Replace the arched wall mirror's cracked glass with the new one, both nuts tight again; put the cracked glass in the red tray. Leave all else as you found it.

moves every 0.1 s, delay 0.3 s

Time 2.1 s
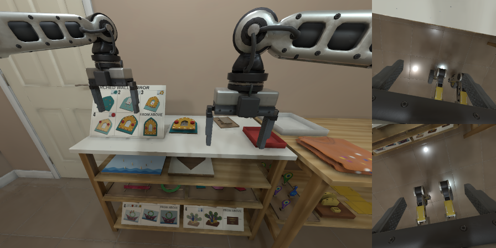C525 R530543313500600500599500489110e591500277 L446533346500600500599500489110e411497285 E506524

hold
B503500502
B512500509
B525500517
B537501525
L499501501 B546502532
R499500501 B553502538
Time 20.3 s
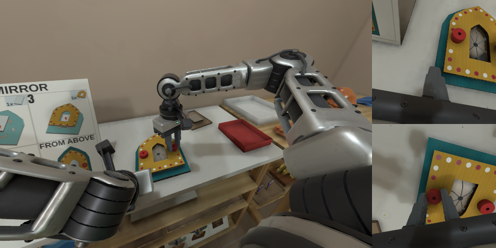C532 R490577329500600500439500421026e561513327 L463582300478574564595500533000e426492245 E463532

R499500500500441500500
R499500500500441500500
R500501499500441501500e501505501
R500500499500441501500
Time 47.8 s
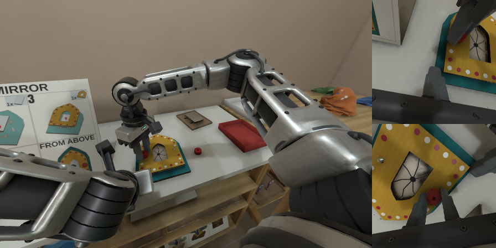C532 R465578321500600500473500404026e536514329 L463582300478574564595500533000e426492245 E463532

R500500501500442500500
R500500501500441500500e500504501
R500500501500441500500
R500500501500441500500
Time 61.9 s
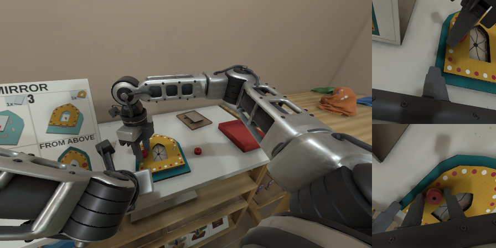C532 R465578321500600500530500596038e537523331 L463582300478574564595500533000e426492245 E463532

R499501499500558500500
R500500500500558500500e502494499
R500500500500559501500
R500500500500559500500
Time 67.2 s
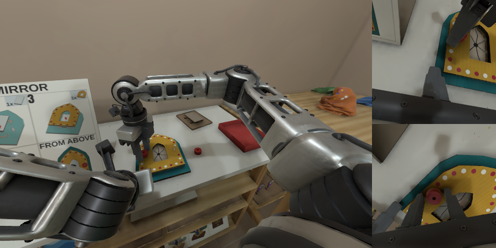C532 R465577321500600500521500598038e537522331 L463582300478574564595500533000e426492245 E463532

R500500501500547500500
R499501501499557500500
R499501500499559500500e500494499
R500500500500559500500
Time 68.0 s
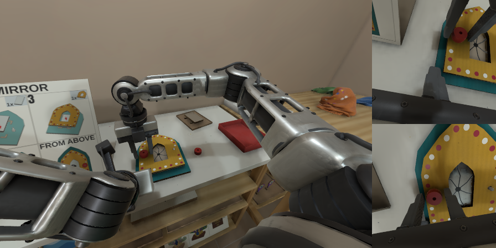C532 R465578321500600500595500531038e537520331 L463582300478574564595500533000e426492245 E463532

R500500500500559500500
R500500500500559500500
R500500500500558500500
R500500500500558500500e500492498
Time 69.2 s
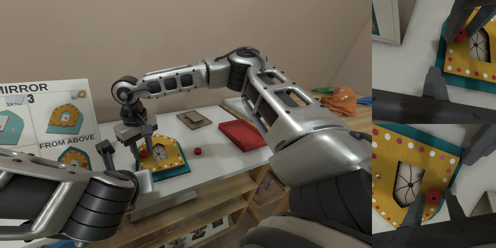C532 R465577321500600500429500429038e536512329 L463582300478574564595500533000e426492245 E463532

R499500500500558500500
R500500500500558500500
R500500500500556500500
R500500500500543500500
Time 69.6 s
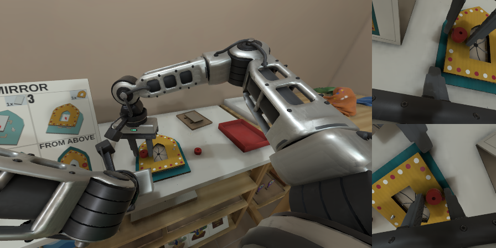C532 R465577321500600500401500511038e536508327 L463582300478574564595500533000e426492245 E463532

R500500501500528500462e498492496
R500500500500514500500
hold
hold
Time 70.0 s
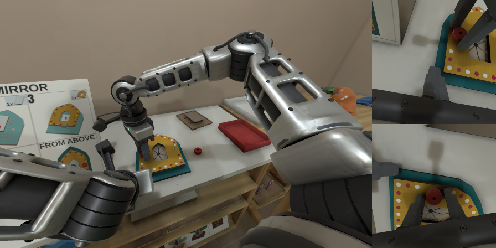C532 R465577321500600500438499579038e535505326 L463582300478574564595500533000e426492245 E463532

R500500500500496500500
R500500500500476500500
R500500500500455500500
R500500501500445500500
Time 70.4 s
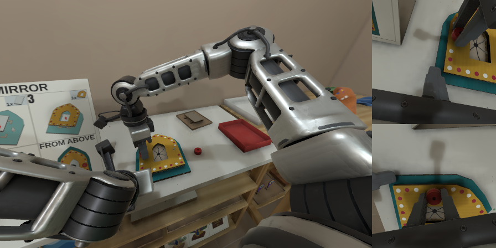C532 R465577321500600500448500586027e535503325 L463582300478574564595500533000e426492245 E463532

R500500501500444500500
R500500501500444500500
R499500501500444500500e501507503
R499500501500444500500
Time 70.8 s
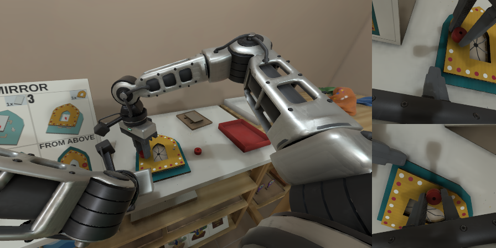C532 R465577321500600500410500544027e536507326 L463582300478574564595500533000e426492245 E463532

R500500500500444500500
R500500500500444500500
R500500500500443500500e501505502
R500500500500443500500
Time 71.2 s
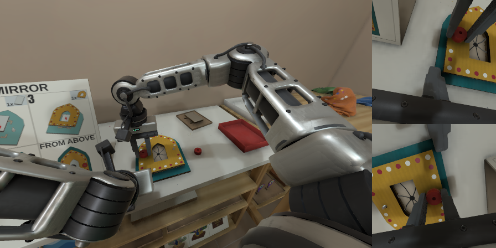C532 R465578321500600500408500462027e536511328 L463582300478574564595500533000e426492245 E463532

R500500500500444500500
R500500500500444500500
R500500500500444500500
R500500500500444500500e501504501
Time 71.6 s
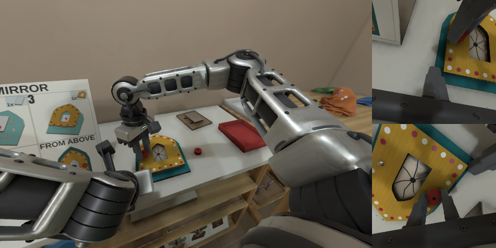C532 R465578321500600500469500405027e536514329 L463582300478574564595500533000e426492245 E463532

R500500500500444500500
R500500500500443500500
R500500500500443500500
R500500500500444500500e501504501
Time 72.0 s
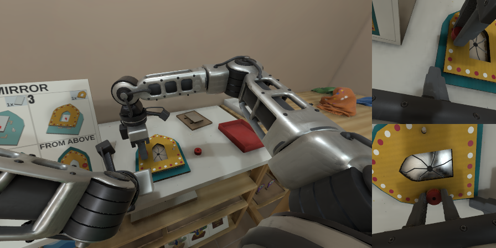C532 R465578321500600500551500414027e536517330 L463582300478574564595500533000e426492245 E463532

R500500500500444500500
R500499500500444500500
R500500500499444500500
R500500500499443500500e501504501
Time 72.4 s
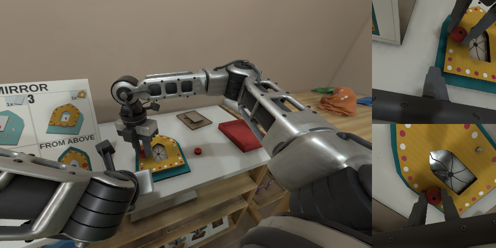C532 R465577321500600500598500482027e536519331 L463582300478574564595500533000e426492245 E463532

R500499500500443500500
R500497500500444500500
R500495500500448500500
R500496500500468500500
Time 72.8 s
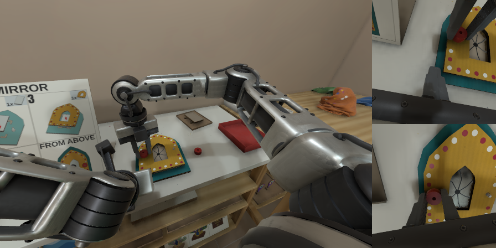C532 R465577321500600500578500563027e537522331 L463582300478574564595500533000e426492245 E463532

R500499500500489500500
hold
hold
R504493503500506500500e504493499 L499496499
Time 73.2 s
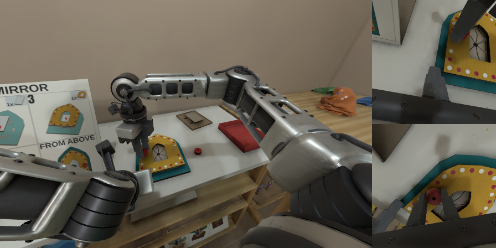C532 R465576321500600500519500598027e537523331 L463582300478574564595500533000e426492245 E463532

R509487507500514500500 L499491499
R520490513500528500500 L500491500
R530497519500541500500 L500495500
R534500523500547500500 L501492501
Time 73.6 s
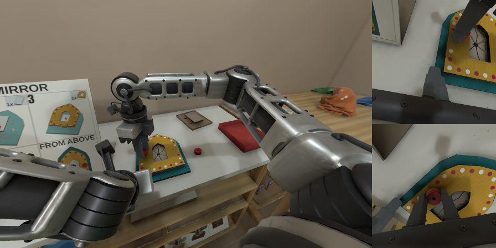C532 R466575322500600500520500598027e537522331 L463581300478574563595500533000e426492244 E463532

R534500523500548500500e534499497 L501485502499500500513
R534500522500549500500e534498495 L501482509495500499500
R534500522500549500500 L501483518490500497523
R534501523499548499500 L503490526486500495500
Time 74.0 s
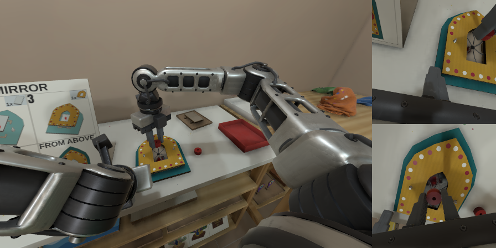C532 R477572329500600500569500572027e550521331 L463578300478575563595500533000e426490242 E463532

R534501523500548499500 L504498531483500494521
R534503522500548500500 L504502533482500494500
R532506520500545500500 L504502531482501494510
R522515514500532500500 L504502525485501495500
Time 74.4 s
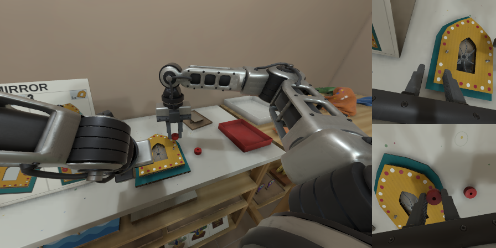C532 R492572339500600500600500506027e564522329 L464571307482583552594500533035e425489241 E463532

R511523508500517499500e509504497 L502502518490500496500
R504524503500506499500 L501500509495500498500
R501520501
R500514499
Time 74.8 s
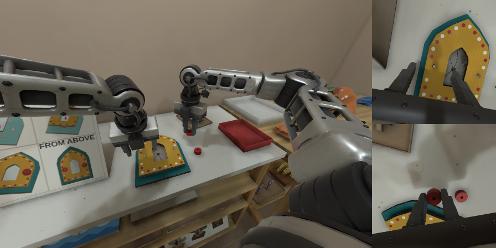C532 R505575348500600500584500446027e574525326 L466572320490595529595500532066e427500251 E463532

R500507500
R500502500
hold
hold
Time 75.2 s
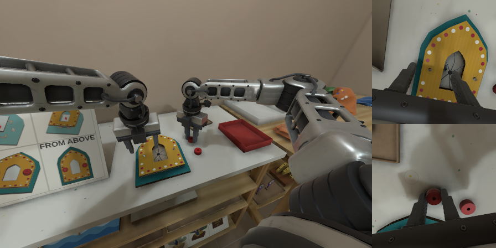C532 R506584348501600500581499441027e575527326 L466572323492597524595500532066e429503253 E463532

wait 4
R501500499500500500518 L500508501
L500516501
L500519500
L500516500
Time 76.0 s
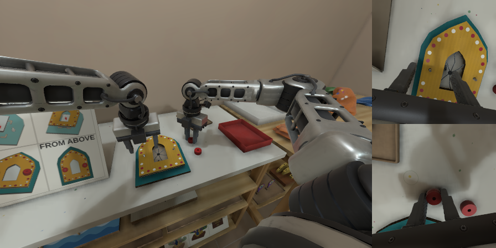C532 R506585348500600500581499441029e575527326 L466572323491597524595500532066e429503253 E463532

L500509500
L500503500
hold
L500500500500500500460
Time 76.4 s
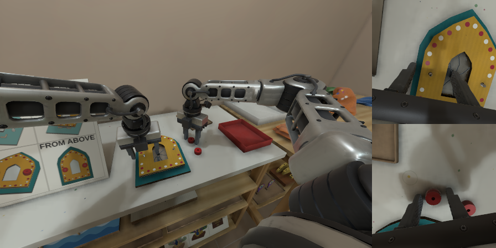C532 R507585348500600500581499441045e575527326 L466580323491597524595500532066e428506254 E463532

L500500500500500500460
L500500500500500500460
L500500500500500500490
L500500500500500500490
L500500500500500500490
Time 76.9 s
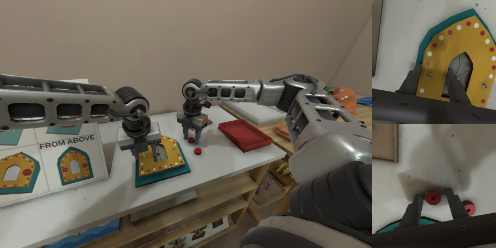C532 R507585348500600500581500441045e575527326 L466580323491597524595500532046e428507255 E463532

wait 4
L500496500
L500492500
L500487500
L500484500
R500494500 L500482497
R500487500 L500482491
